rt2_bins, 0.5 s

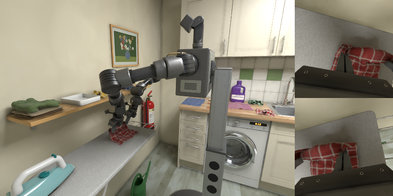R 563 89 963, 41 11 -90, 6 -99 -9, 2. L 562 256 962, 42 -9 -90, -3 -100 9, 2. Base. Camera -136 1072 1451, 44 -87 -23, -89 -45 -1

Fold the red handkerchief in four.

0 95 126 108 147 154 136 255 98 128 108 109 155 121 255 128 128 128
